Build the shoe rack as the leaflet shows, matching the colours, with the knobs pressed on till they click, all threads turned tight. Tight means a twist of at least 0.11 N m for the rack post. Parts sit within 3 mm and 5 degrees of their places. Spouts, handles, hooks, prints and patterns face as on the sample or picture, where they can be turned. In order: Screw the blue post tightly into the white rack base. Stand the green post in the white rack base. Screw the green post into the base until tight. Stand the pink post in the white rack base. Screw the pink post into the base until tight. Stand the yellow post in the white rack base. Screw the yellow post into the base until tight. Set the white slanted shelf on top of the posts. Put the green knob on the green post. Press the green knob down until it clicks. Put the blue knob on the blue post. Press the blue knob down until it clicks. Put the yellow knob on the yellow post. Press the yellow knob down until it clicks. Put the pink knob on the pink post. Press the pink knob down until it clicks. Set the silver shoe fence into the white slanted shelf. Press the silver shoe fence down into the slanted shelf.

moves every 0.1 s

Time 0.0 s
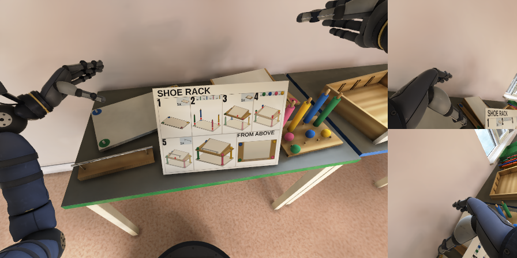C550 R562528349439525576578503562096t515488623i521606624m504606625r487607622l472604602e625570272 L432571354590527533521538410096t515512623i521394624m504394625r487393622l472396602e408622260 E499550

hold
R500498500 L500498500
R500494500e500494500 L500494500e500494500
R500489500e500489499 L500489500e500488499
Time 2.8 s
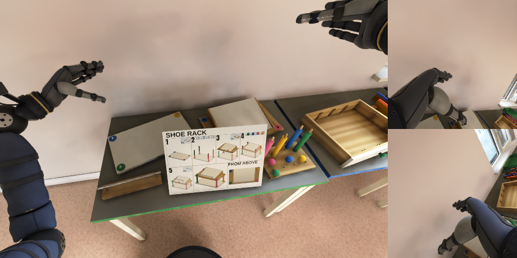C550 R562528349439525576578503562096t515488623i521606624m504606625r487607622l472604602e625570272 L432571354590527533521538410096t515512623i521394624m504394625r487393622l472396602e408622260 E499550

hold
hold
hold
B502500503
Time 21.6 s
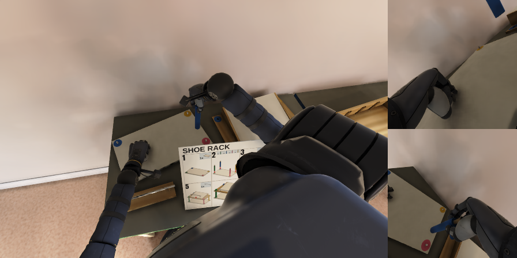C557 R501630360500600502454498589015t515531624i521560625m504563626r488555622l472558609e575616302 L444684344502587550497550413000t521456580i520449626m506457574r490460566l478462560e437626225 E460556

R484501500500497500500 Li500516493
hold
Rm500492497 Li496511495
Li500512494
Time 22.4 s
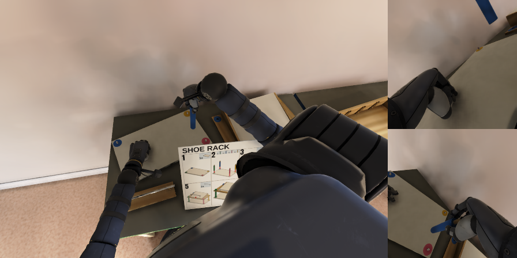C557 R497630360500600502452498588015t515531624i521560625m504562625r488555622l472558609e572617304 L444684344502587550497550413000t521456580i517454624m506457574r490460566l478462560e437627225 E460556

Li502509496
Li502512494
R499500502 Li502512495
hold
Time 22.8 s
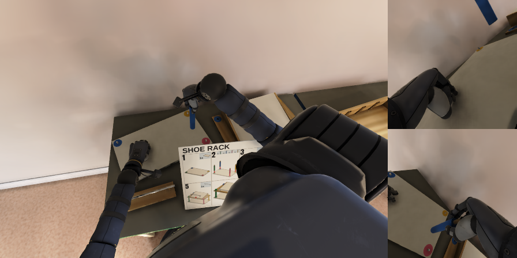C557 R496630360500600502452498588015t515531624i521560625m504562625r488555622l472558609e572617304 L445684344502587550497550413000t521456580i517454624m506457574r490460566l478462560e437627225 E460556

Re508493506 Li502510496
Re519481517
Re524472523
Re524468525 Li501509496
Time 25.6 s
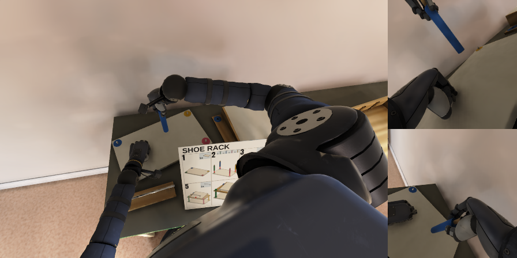C557 R462633357500600502432498573015t515531624i521560625m504562625r488555622l472558609e560595337 L444684343502587549497549413000t521456580i517453624m506457574r490460566l478462560e437627225 E460556

R447506496501490500500t501517495i499492498 Li497499499
R446505496500489500500t501519494i499491497m501490496 Li496498500
R446505496500489501500 Li496498500
R447506496500489501500 Li496497500
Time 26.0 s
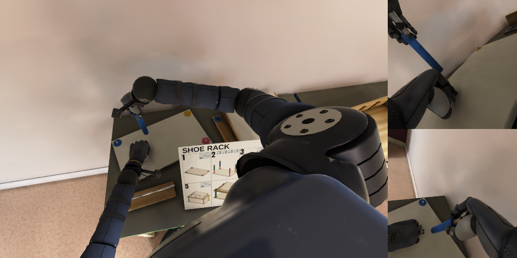C557 R439635355499600503421498561015t515531624i521559625m504562625r488555622l472558609e538598338 L444684343502587549497549413000t521456580i517453624m506457574r490460566l478462560e437627225 E460556

R447506497500489500500 Li495497500
R446506496500490500500 Li495496500
R447508496500490501500 Li495496500
R451513497500490501500 Li495496500
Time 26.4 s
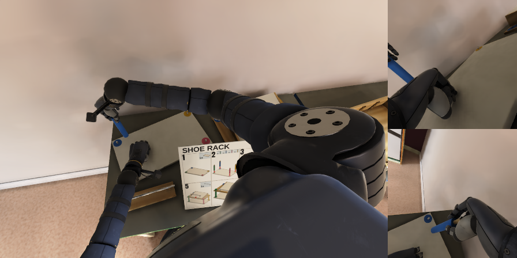C557 R416637353499600503412498547015t515531624i521559625m504562625r488555622l472558609e517597335 L444684343502587549497549413000t521456580i517451625m506457574r490460566l478462560e437627225 E460556

R459518499500491501500 Li495496500
R476521500500494501500 Li495495500
R491520502
R498513503
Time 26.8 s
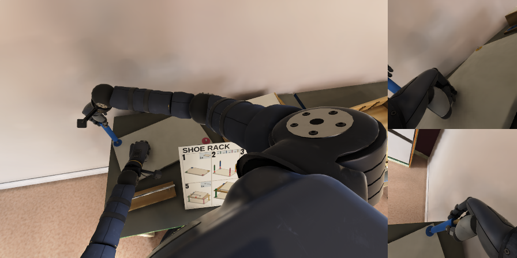C557 R404644352499600503408498539015t515531624i521559625m504562625r488555622l472558609e507597331 L445684343502587549497549413000t521456580i517451625m506457574r490460566l478462560e437627225 E460556

R500506502500500500500t501512496i500495498m500492496 Li495495500
hold
Li494495500
Li494494500
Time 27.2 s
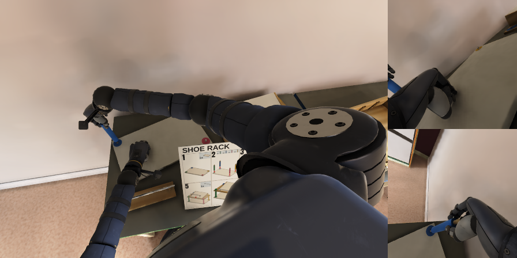C557 R404646352498600503408497539015t515530624i521559625m504562625r488555622l472558609e507597331 L444684343502587549497549413000t521456580i517450625m506457574r490460566l478462560e437627225 E460556

hold
R499502503
R499502504
hold
R499502502
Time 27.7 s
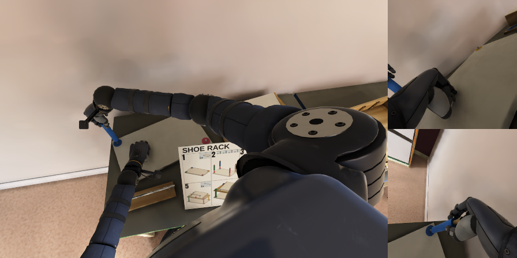C557 R404646352498600503408497539015t515530624i521559625m504562625r488555622l472558609e507597331 L444684343502587549497549413000t521456580i517450625m506457574r490460566l478462560e437627225 E460556

hold
Li494494500
R498502502499500500500
R497503502497500499500
R497504502
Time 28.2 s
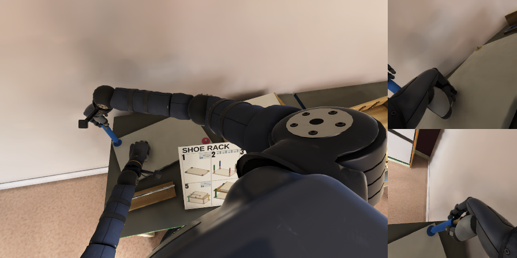C557 R404646352499600501408499539015t515530624i521559625m504562625r488555622l472558609e506597331 L444684343502587549497549413000t521456580i517450625m506457574r490460566l478462560e437627225 E460556

R498507502499500499500
R499508502
R499508502
R499507502 Li494494500
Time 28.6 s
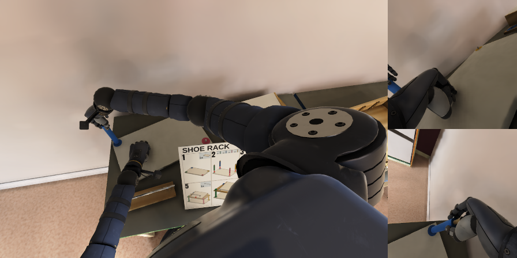C557 R404649352500600500408500539015t515530624i521559625m504562625r488555622l472558609e505597330 L444684343502587549497549413000t521456580i517450625m506457574r490460566l478462560e437627225 E460556

R499504502
hold
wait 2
R499504503 Li495494500
R499506503500501500500 Li495494500
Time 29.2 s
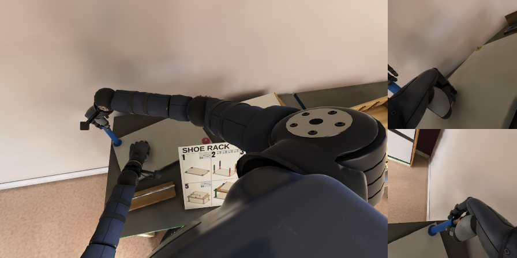C557 R404649352499600501408499539015t515530624i521559625m504562625r488555622l472558609e505598330 L444684343502587549497549413000t521456580i517449625m506457574r490460566l478462560e437627225 E460556

R498505502500507500500 Li495494500
R499504502500514500500t500514496m501492497e497501497
R499504502499517500500t501516495i499493498e495502495 Li495495500
R498504501499519499500t502518495i499492498m501491497e493504492 Li495496500
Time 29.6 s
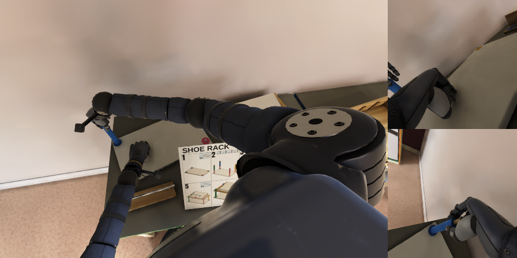C557 R403650353499600501416499554015t515531624i521559625m504562625r488555622l472558609e504599328 L444685343502587549497549413000t521456580i516448626m506457574r490460566l478462560e437627225 E460556

R499504501500519499500t502519494m500490496
R499504501500518500500
R499504501499511500500i500491497 Li496497500
R500504501499504499500
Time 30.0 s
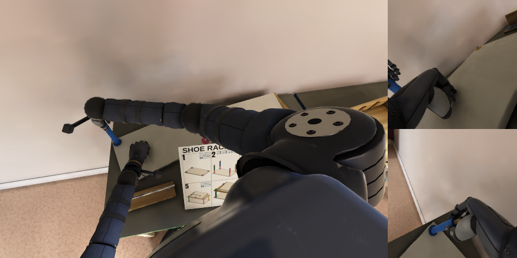C557 R403650353499600501431499572015t514532624i521560625m503563625r488555622l472558609e501600325 L444684343502587549497549413000t521456580i516447626m506457574r490460566l478462560e437627225 E460556

Li496498499
Li496499499
R499501502500500500500
Li497500499
Li497500499
hold
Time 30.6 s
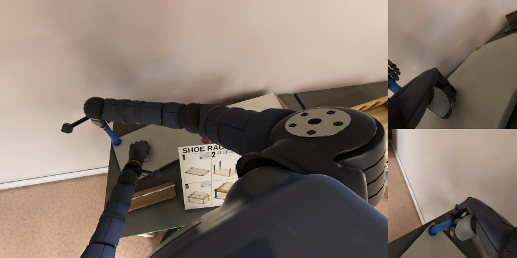C557 R403650353499600501432499573015t514532624i521559625m503563625r488555622l472558609e501600325 L444684343502587549497549413000t521456580i516447626m506457574r490460566l478462560e437627225 E460556

Rt503516495i499493497m501491496 Li497501499
Rt501507498i500497499m500496498 L498515497
R500502502t500499500i500501500m500501500 L498518497
R503504514499495499500t500498500i500502500m500502500r500502500l500502500 L498519497i497501499
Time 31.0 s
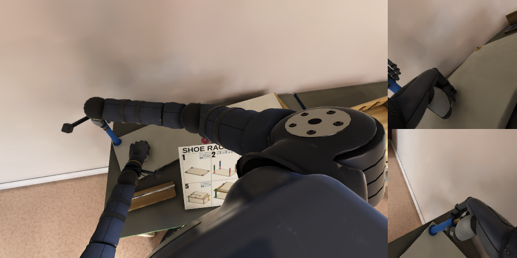C557 R403650353499600501431499572017t515530624i522561626m503564625r488555622l472558609e501600326 L444684344502587550497550413000t521456580i516448626m506457574r490460566l478462560e437627225 E460556

R507508528499490499500t500497500i500503500m500502500r500504500l500504500
R496508516500492499500t498497500i500503500m500504500r500505500l500505500 L498519497i498503498
R477504488t498495500i500509500m500507500r500509499l500511500 Li498504498
R476501461t501495500r500513500
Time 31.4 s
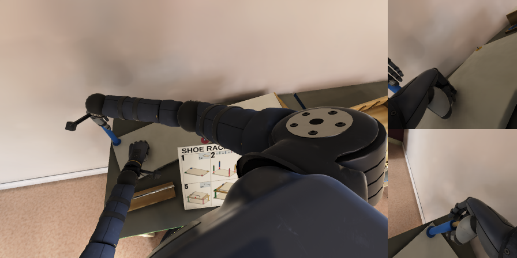C557 R399651353500600500424500565034t510520624i522568625m503570625r488563621l472567609e497598325 L443684343502586550497550414000t521456580i516448626m506457574r490460566l478462560e436626225 E460556

R487501448t507501500l501510500 Li498503498
R509502476
R524502514t501501500e525504514
R533503537 Li499505498
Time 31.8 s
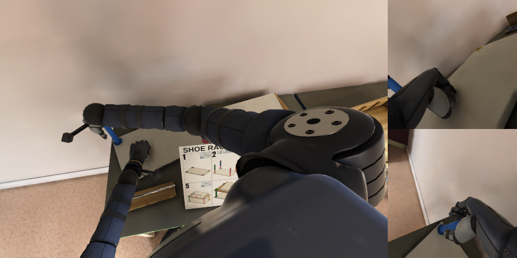C557 R404651347499600501423499564035t515522624i522571625m504572625r489580623l474578609e502601325 L445684344502586550497550414000t521456580i516447626m506457574r490460566l478462560e437626226 E460556

R535503543i499500500l497493500 L498519496i499505498
R515504537m499494499r499492498 Li499505498
R488505529m500493499r500498499 L497519495
R469502505i499496499m500498499 Li499506497
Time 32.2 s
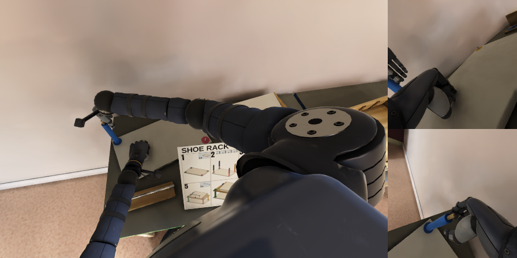C557 R404651359500600500424500565034t515522624i521572625m504571625r487571621l472573609e503599328 L444684344502586550497550414000t521456580i516448626m506457574r490460566l478462560e436626225 E460556

R467501481i500499500
R479501462m500501500
R493501453t503505500
R512502479e515510501 L498519495i500507497
